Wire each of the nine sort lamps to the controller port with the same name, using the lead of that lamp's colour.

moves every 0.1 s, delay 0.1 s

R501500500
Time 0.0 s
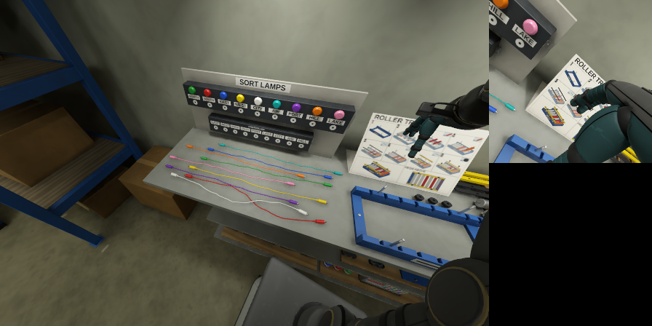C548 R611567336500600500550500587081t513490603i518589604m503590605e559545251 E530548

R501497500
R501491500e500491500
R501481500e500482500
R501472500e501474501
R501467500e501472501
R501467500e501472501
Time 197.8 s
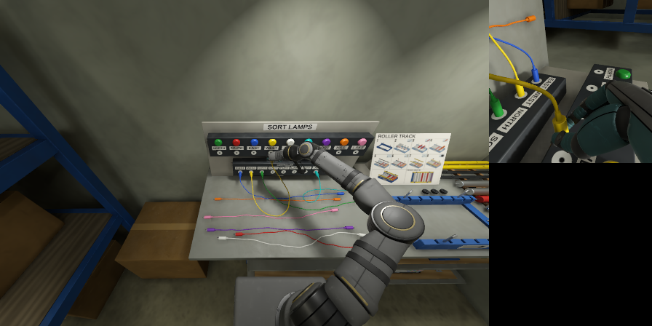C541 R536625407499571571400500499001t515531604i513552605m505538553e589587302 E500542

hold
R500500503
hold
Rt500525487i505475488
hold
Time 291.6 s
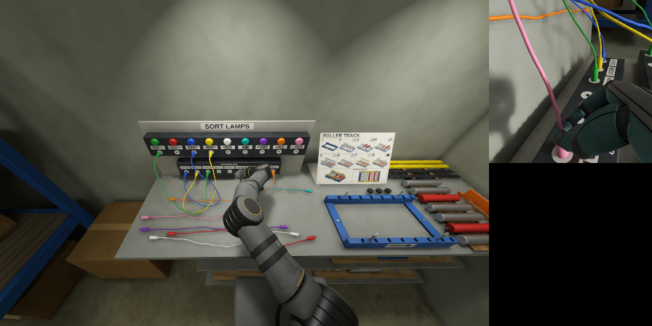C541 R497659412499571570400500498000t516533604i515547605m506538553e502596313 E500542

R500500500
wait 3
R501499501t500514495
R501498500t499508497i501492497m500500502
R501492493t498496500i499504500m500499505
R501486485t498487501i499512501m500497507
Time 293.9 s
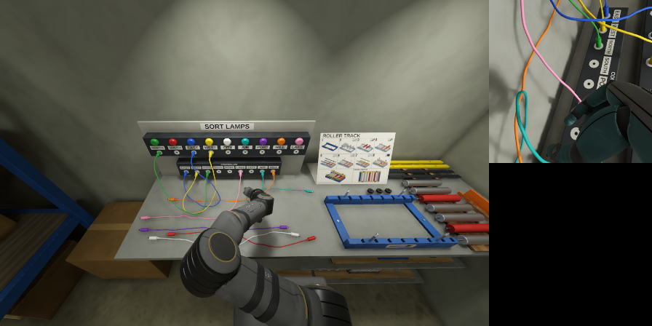C541 R516656378541571558419499558017t513519605i513560605m505537562e487579279 E500542

R527511472500526499500e490509474
R527511472500527500500e492509477
R527511472500527500500e493509479
R526511472499527500500e494509482
R526511473499527500500e495509485
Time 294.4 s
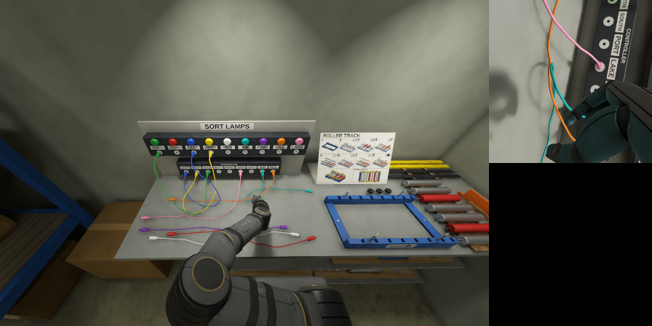C541 R527661365559571539445499583017t513519605i513560605m505537562e483583269 E500542

R527511473500527500500e496509488
R527511473500526500500e496508491
R527511473500525500500
R526510475500524500500
R521508480500520500500
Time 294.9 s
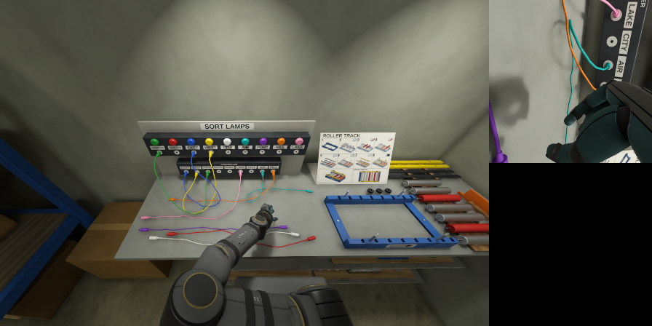C541 R538665354569571516478500598017t513519605i513560605m505537562e481586265 E500542

R515506485500515500500
R509503492
R505502496
hold
R502500500499501500500
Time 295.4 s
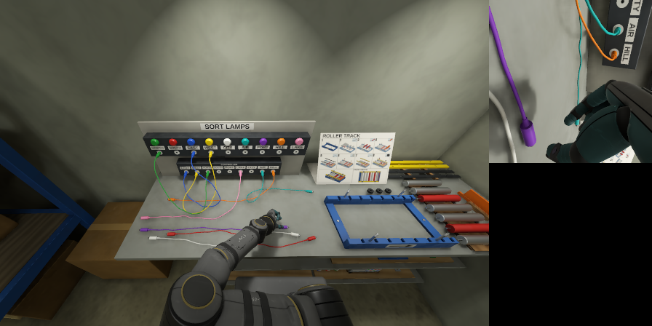C541 R543668347571571502498499600017t513519605i513560605m505537562e481588264 E500542

hold
hold
R501500501500500500500
R502505501
R506515501
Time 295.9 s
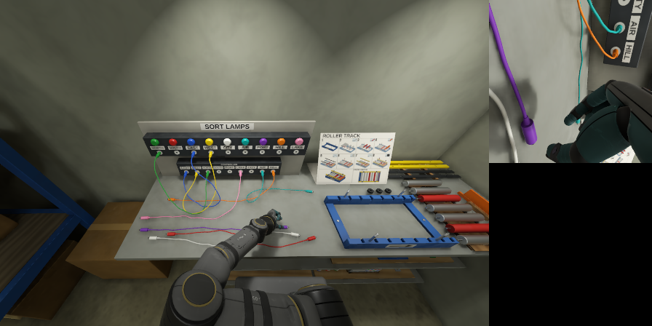C541 R544668347571571501498500600017t513519605i513560605m505537562e481588265 E500542

R509524500
R511529500
R510527499
R507522500
R505514500
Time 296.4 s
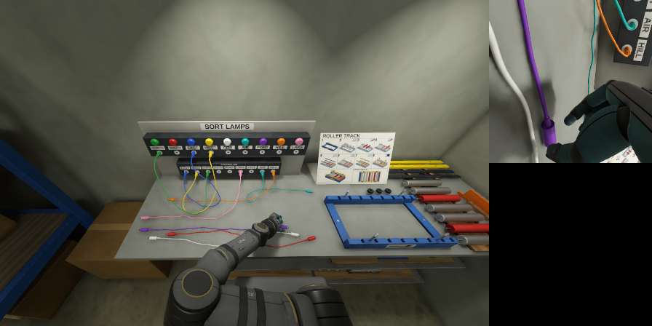C541 R546676347571571501498500600017t513519605i513560605m505537562e479596268 E500542

hold
R502503500
hold
hold
Rt503499500
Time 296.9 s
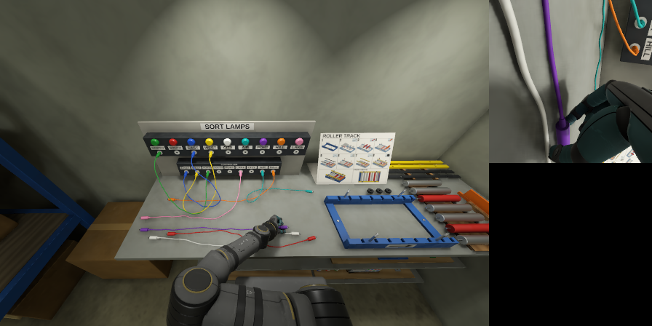C541 R547679347571571501498500600016t510520604i513560605m505537562e478599270 E500542

Rt503503500i500498500
R502500501t502505500i500496500
R502499501
Rt502505500i500496500
Rt502505500i500496500
Rt502505500i500496500
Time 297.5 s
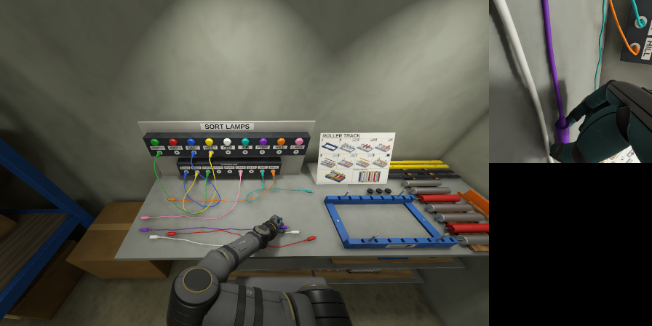C541 R547679347571571501498500600011t510522605i513556605m505537562e478598270 E500542

Rt502505500i500496500
Rt502506500i501496500
Rt502506500i501496500
Rt502506499i501496499
Rt503517495i502485495m500500498
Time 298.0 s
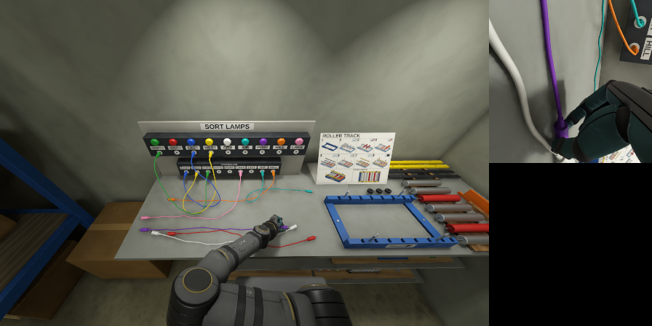C541 R547679347571571501498500600005t511527605i513552606m505537562e478598270 E500542

Rt504526489i504476489m500500497
R501498501t505529487i505473487
R500489503i505474487m500500497
R500477507
R498465517500497500500m500500497
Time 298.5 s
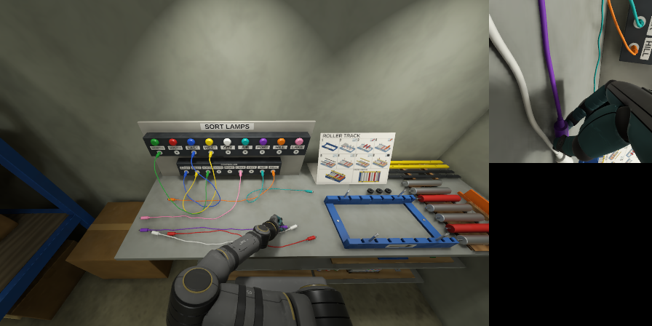C541 R547678347571571501498500600002t511529605i513550605m505537559e478598269 E500542

R496458529500493500500
R494460536500491500500
R493465539500489500500m500500498
R492471540500489500500
R492474539500489500500
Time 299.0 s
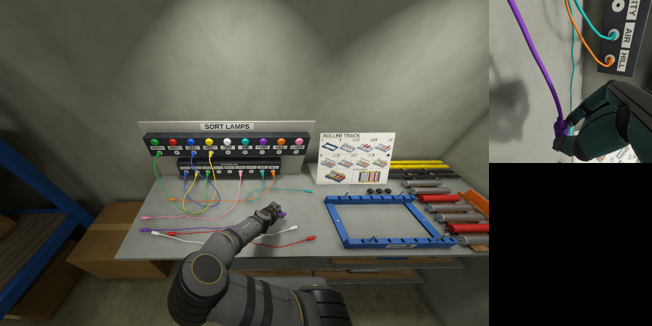C541 R545663359570571508488500599002t511529605i513550605m505537556e484583275 E500542

R492475537500488500500m500500498
R492475534500488500500
R491475531501487500500
R490474530501486500500
R487470530501483500500
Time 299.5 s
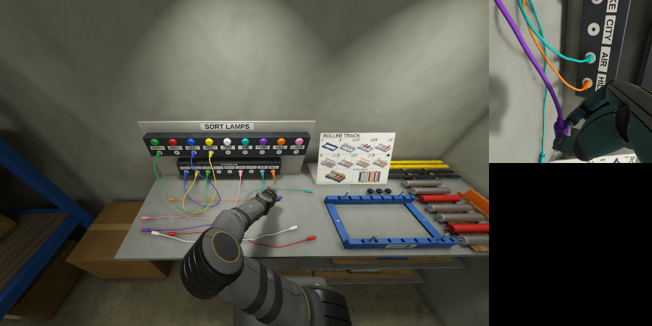C541 R541653373568571519472500596002t511529605i513550605m505537554e491574281 E500542

R483465530500479500500
R478464532500476500500
R473467533500475500500
R469474529500475500500
R464480522500474500500
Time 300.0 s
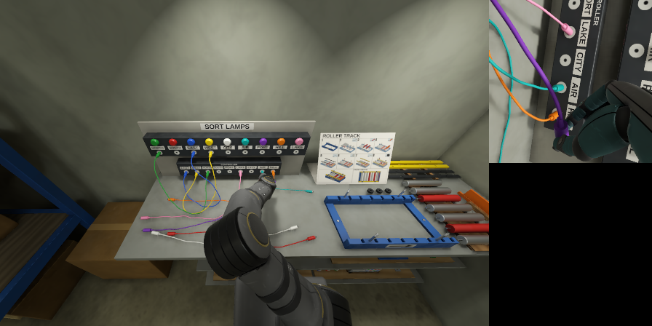C541 R533642385561571536448501586002t511529605i513550605m505537553e501564284 E500542

R460487512501474500500
R457492504501474501500
R455498498500474501500
R455502495500474501500e508497501
R455507492500474500500
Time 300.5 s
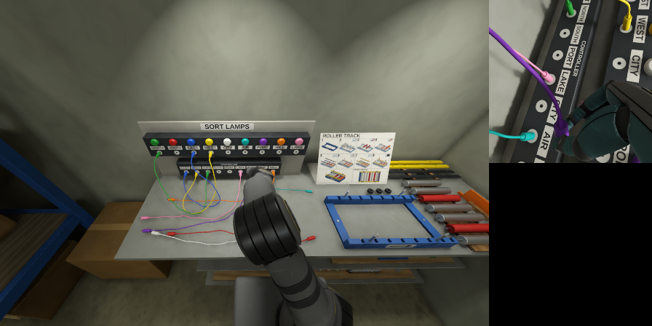C541 R517636391545570555422500562002t511529605i513550605m505537553e512557286 E500542

R456511490500474500500
R456515486500474500500
R458517483499475501500
R459520480499475501500
R462522480499476500500
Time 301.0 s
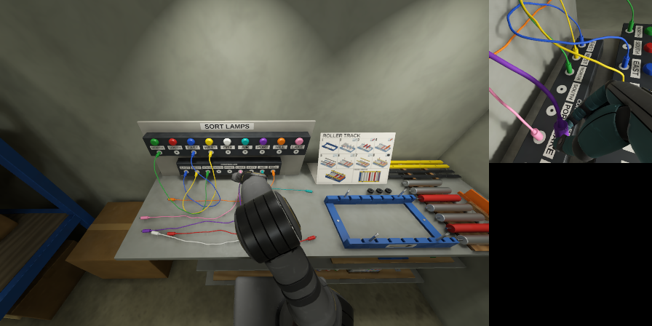C541 R498640387522570567405500531002t511529605i513550605m505537553e511558287 E500542

R467522486500479500500
R472521494500482500500
R480519505500487501500e485520517
R487518515500491501500
R493517526
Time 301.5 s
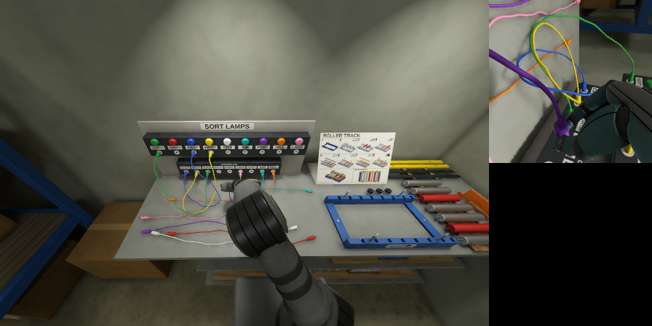C541 R483650383502571571400500503002t511529605i513550605m505537553e506565292 E500542

R497516534
R500515542500499500500
R501515546
R501514547
R501513545
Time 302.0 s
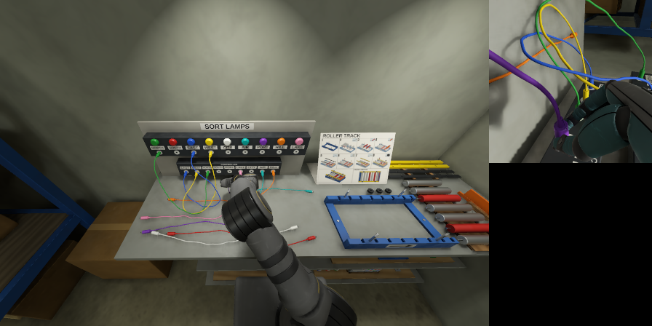C541 R482656398500571571400500499002t511529605i513550605m505537553e504577304 E500542

R501511538
R501508529
R501504518
hold
hold
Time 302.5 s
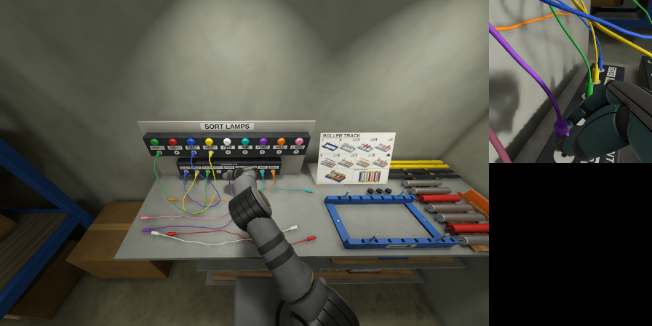C541 R482660410500571570400500499002t511529605i513550605m505537553e506585311 E500542

hold
hold
R499499502499503500500
R498498505498506500500
R498498506
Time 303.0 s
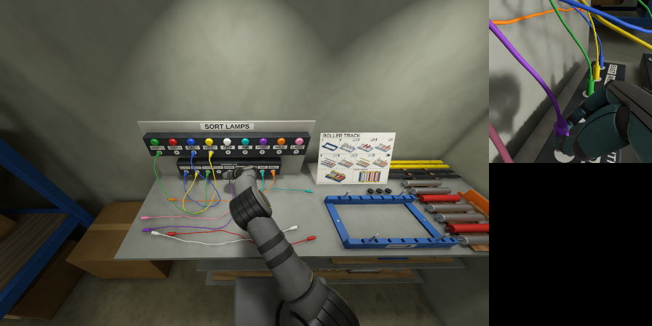C541 R482660411501571570400500501002t511529605i513550605m505537553e506586312 E500542

R499498507498504500500
R500499506
R501499506
R501499505
R502499505
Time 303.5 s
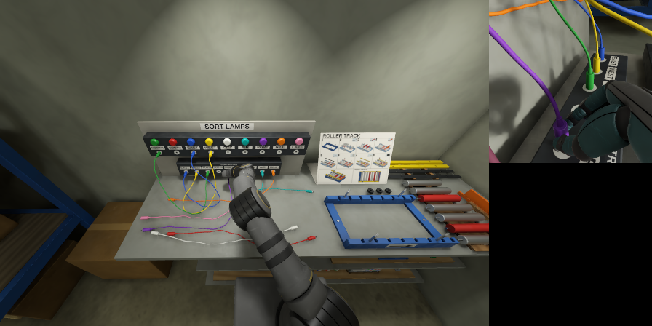C541 R481660413504573569400501505002t511529605i513550605m505537553e506587313 E500542

hold
hold
R502500503
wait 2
R502500503500498500500t504531484i506471484m500501499
R503500504500497500500t505534481i507468481
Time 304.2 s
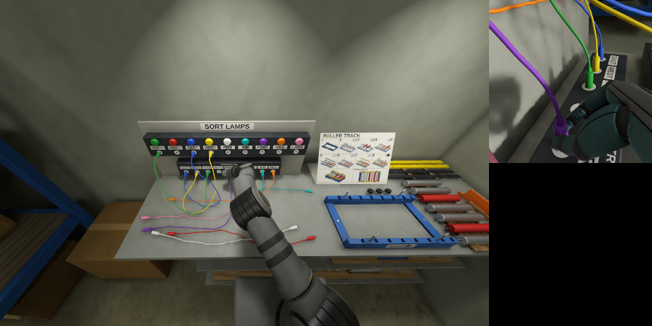C541 R481659414504573569400500505002t512529605i513550605m505537553e507588313 E500542

R504500506t505535480i507467480
R505500508
R505500509t504534481
R505500510500500500500
R505500510
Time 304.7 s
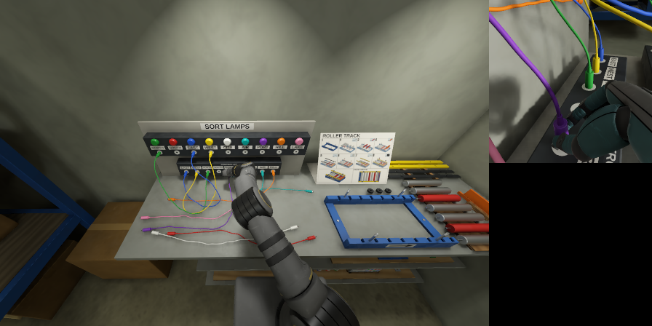C541 R482659415502573568400500502002t512530604i514550605m505538553e508589315 E500542

hold
Rt505534481
hold
hold
hold
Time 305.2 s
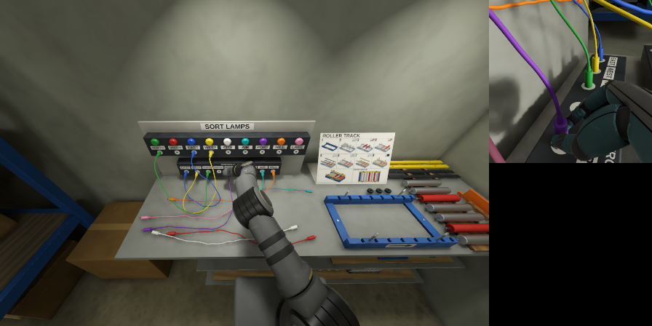C541 R482659416501573568400500501002t514530604i514550605m505538553e508590316 E500542

hold
R504501506t501519493i503481493
R503501505t499500500i500499500
R502501502t499499500i499501500
R500500500t499498500i497501499e496501498
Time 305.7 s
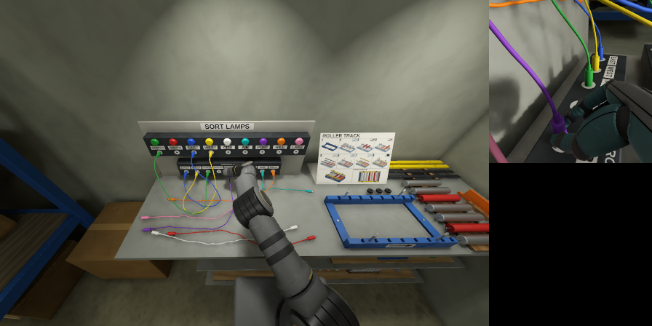C541 R482659416501573568400500502003t515529605i517551606m505538553e508590315 E500542

Rt500498500i499501499
R500499498t500497499i499501499
Rt500492500i499506500m500499504
Rt499494500i499505500m500498506
Rt499496500i499502500m500498506
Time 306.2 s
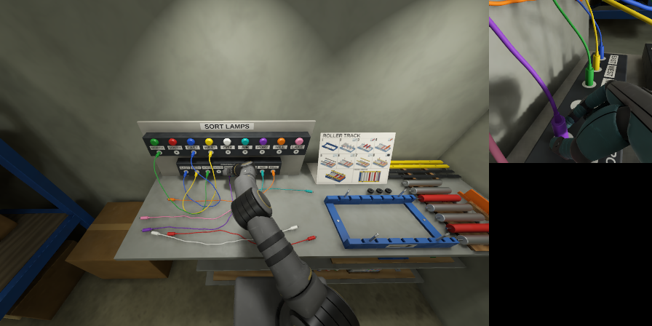C541 R482659415502573569400500502011t514523605i513557605m505537555e507590314 E500542

Rm500500505
R501500498m500500502
R500500494501499500500m500500502
R500501489m500500502
R499501486502498501500
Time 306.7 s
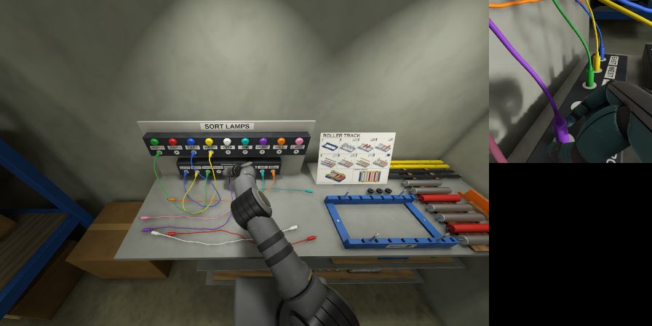C541 R481659414502572569400501502013t513521604i513557605m505536560e507589313 E500542

R500501484502498501500
R500501485502498501500m500501501
R500501488
R500501493501499500500
hold
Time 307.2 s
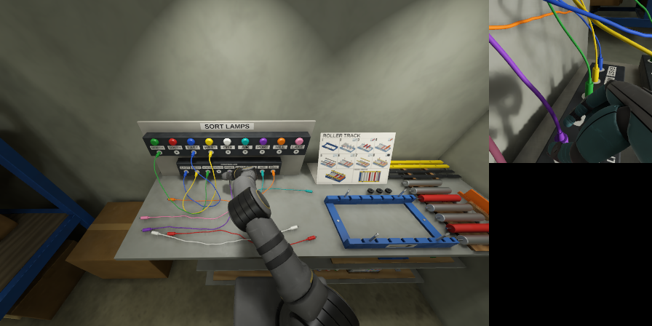C541 R481660409500571571400500500014t513521604i513557605m506536562e506585311 E500542

hold
R501499499
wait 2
R502500500t500503500i500497500
R503500500499499500500t499505500i500495500
Ri500495500
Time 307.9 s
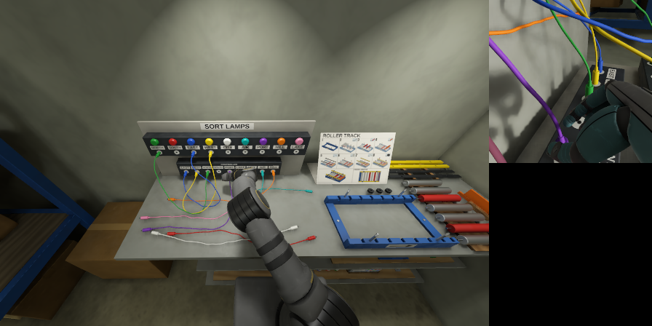C541 R481660408499570571400500499013t513521604i513557605m506537562e505585311 E500542

Rt500504500i501495500
R501499501500500500500t500504500i500495500
Rt500504500i500495500
Rt500504500
Rt500502499i500497499
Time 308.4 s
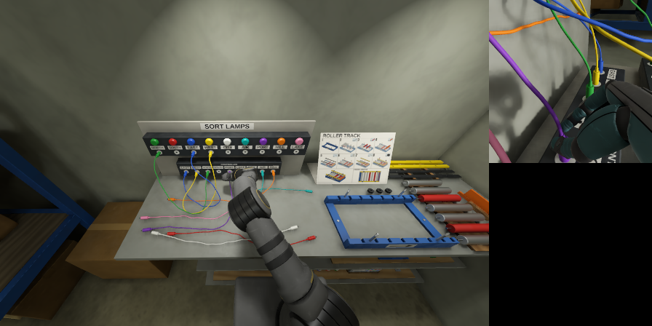C541 R481660409499571570400500498002t513528604i513549606m506537562e506585311 E500542

Rt500506498i501493498m500500498
R501500501t501510497i502489496m500500497
R502500502t501511497i502489496
R502500504m500500497
R503499506
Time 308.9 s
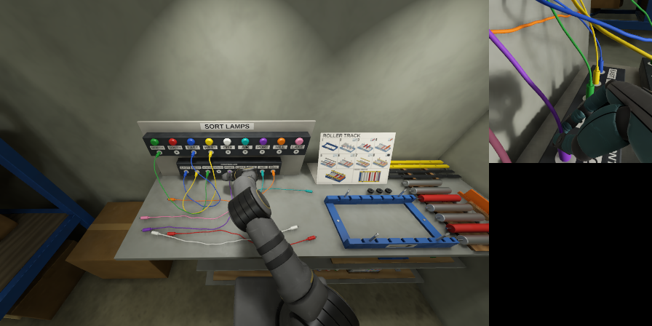C541 R481660409499571570400500498000t513531604i514545605m506537560e506585311 E500542

R503499507t501510496i502489496m500500497
R503499507
hold
Rm500500498
hold
hold
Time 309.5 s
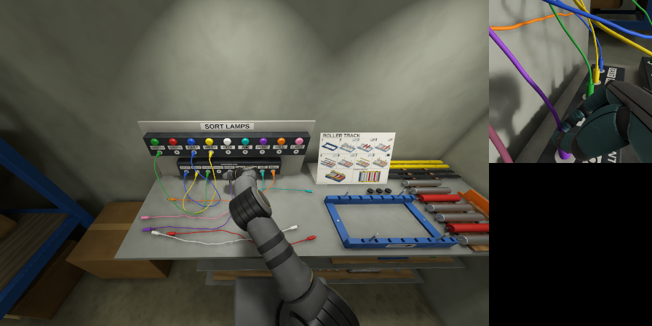C541 R482660410499571570400500498000t515532604i515546605m506537555e506586312 E500542

R502499506t499513496i501486494m500500498
R502498508t499514495i501485493
R502497510m500501498
R502498511
R501498510i494489495
R501499510
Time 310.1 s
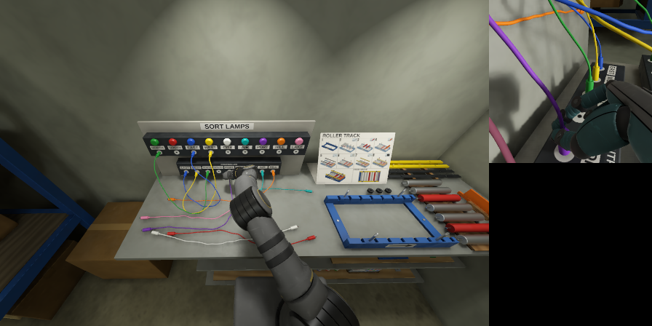C541 R482659412499571570400500498000t518534603i523542604m506538553e506587313 E500542

R501499510
R503497510
R502497507i502491496
R501497503
R500497501
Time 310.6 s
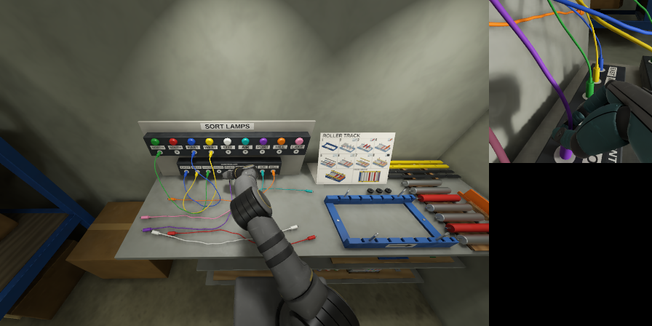C541 R481660412498572570400500498000t518535603i515539603m506538553e507587314 E500542

R499497500t497512495
hold
hold
R500497501
Rt495501501i500501501m500499510
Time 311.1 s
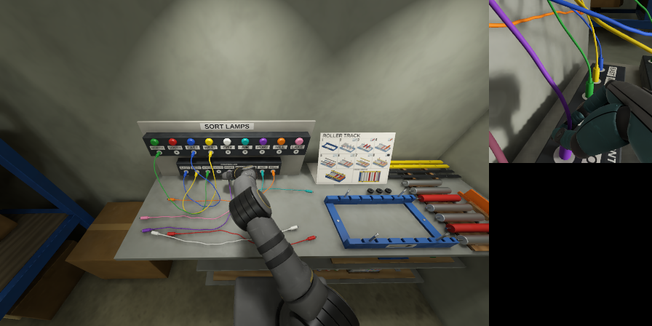C541 R481660410499571570400500499000t518534603i515541604m506538553e506586312 E500542

hold
hold
R501500500500500500500i499501501
Rt498507497i500495498m500500499
Rt499513495i502489495m500500497
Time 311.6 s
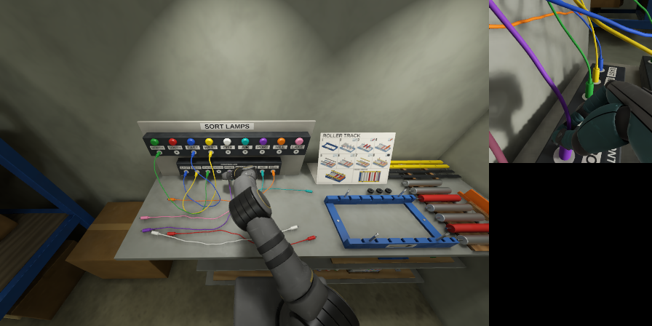C541 R481660410499571570400500499000t515534604i514542605m506537562e506586312 E500542

Rt500517493i503485493
Rm500500497
hold
R500498501t499511495i501490495
Rt498500499i500502499m500500502
Rt498490501i499512501m500500504
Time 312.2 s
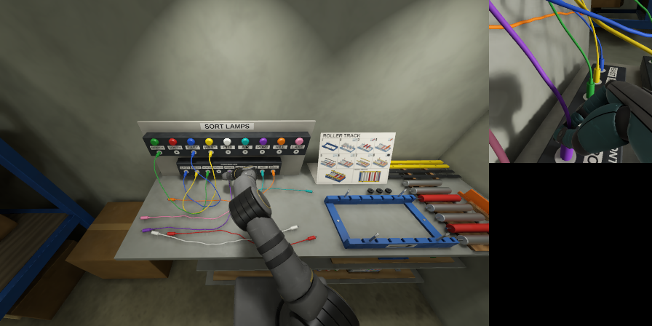C541 R481660410499571570400500499000t515535604i514540604m506537558e506586312 E500542

Rt497488501i498515501
Rt497488500i498514501
Rt497491500
Rt499496500i500502500
Rt500499500
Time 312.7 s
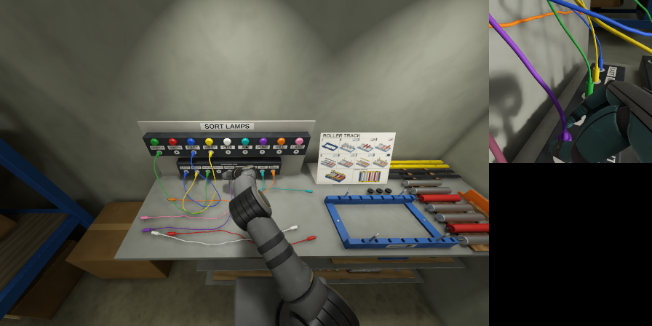C541 R481660410499571570400500499012t512522604i513556605m506537562e506586312 E500542

Rt500501500
R501500499t500502500
R501499498
R501499497
R500499496501500501500
R500499496
R500499496
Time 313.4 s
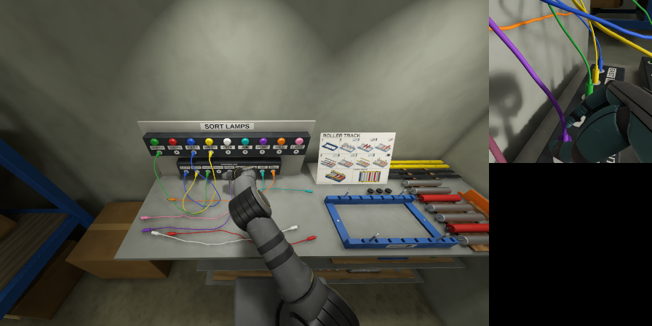C541 R481660409499571571400500499011t512523604i513556605m506537562e506585311 E500542

R501499498500500500500
R501499499
hold
hold
R502498500t500503500i500497500
R502496500t500504500i500496500
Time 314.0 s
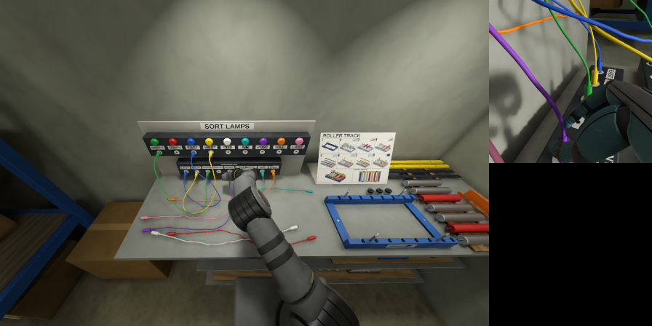C541 R481660409499571571400500499011t512523604i513556605m506537562e506585311 E500542

Rt500504500
Rt500504500i500496500
Rt500504500i500496500
Rt500504500i500496500
R501499501t500502499
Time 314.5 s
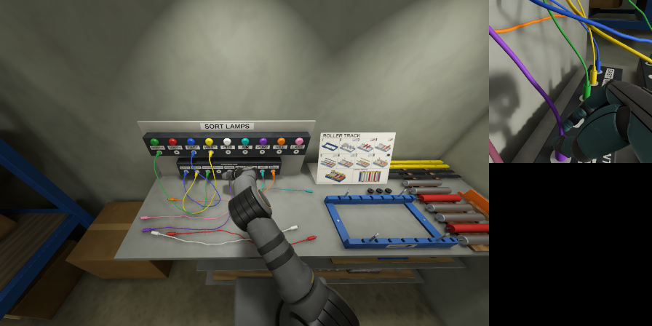C541 R481659409499571571400500499002t513529604i513550605m506537562e506584311 E500542

R501499502t501506498i501495498m500500499
R501499503t501510496i502491496m500500497
R502500504t501510496i502491496
R502500506t500510497m500500497
R503501507m500500497
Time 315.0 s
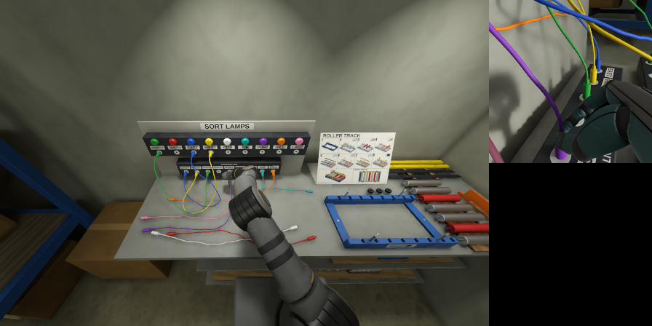C541 R481659410499571571400500498000t514532603i514546604m506537559e506585311 E500542

Rt500509497
Rm500500497
hold
hold
Rm500500498
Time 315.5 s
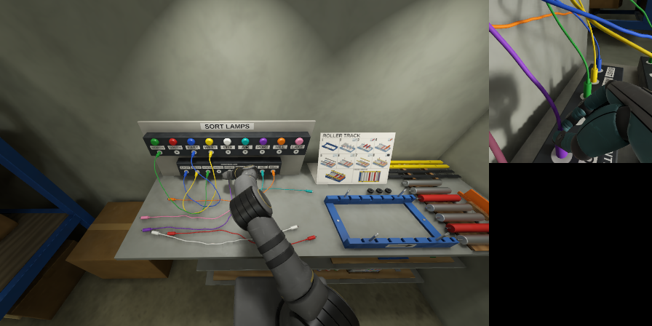C541 R481659410498571570400500498000t515533603i515547604m506537555e507585312 E500542

hold
R502500505t499512496i501488496m500500498
R502500507t499512495i501487495m500501498
R503500509
R504501510
R504501511
R505501511
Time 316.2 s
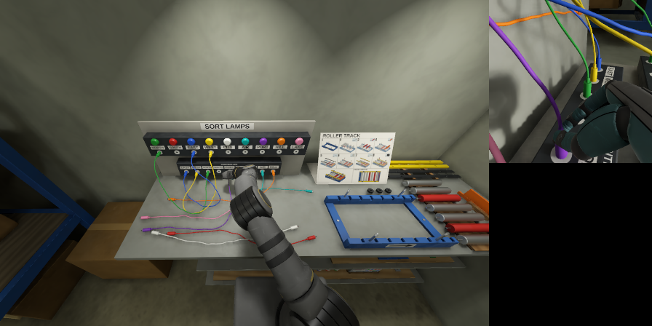C541 R481659411498571570400500498000t515533603i514547604m506538552e507586313 E500542

R505501512
hold
hold
hold
R504500508
R502500504500500500500t498507497i501493497m500500502
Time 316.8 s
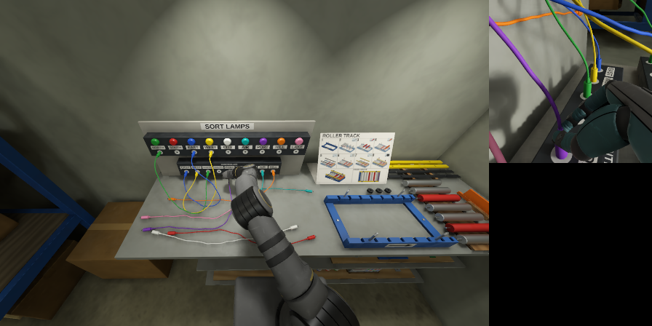C541 R481659412498571570400500497000t515533603i514547604m506538552e507587314 E500542

R502500502t498497500i500502500m500499506
R501498499t497490501i499509501
R501493492t497489501i499510501m499499507
R501486484t498489501i499510501
R501478475t499495501i499504501m500499503
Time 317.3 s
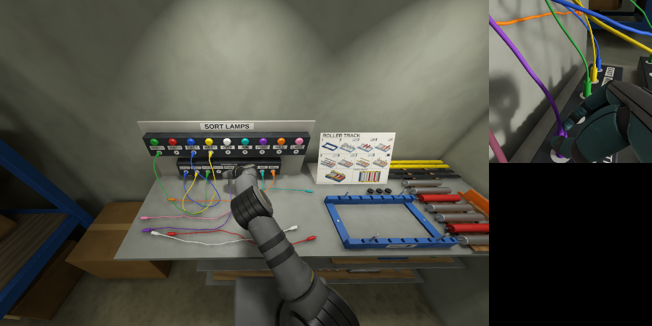C541 R481658410498571570400500497009t513524604i513555605m505537560e507584311 E500542

R501474468t500499500i500501500m500500502
R502476462t500501500i500499500
R502480457e499465467
R502486452i500499500
R501491449
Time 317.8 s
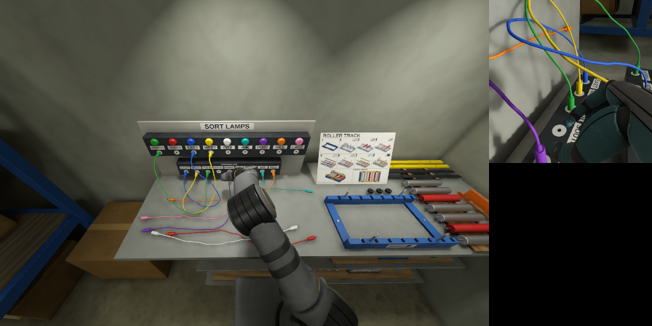C541 R481650398498571570400500497013t513521604i513557605m505536562e506572302 E500542

R501495448
R500495450498501501500
R498492460496503503500
R495485472494506507500
R492477486492509510500
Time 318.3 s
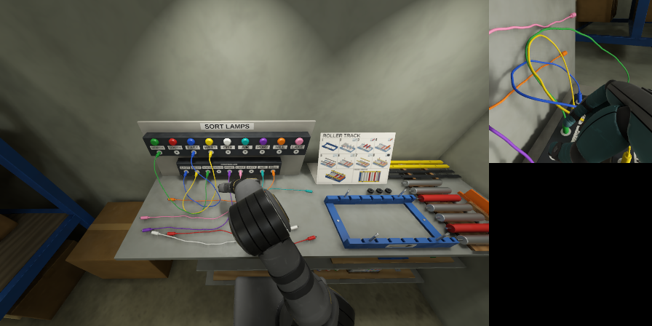C541 R481647379498572570400498498013t513522604i513557605m505536562e509561289 E500542

R488470496489511513500
R486467501487513515500
R485467502486514516500
R483471501486515517500
R481478498486515517500
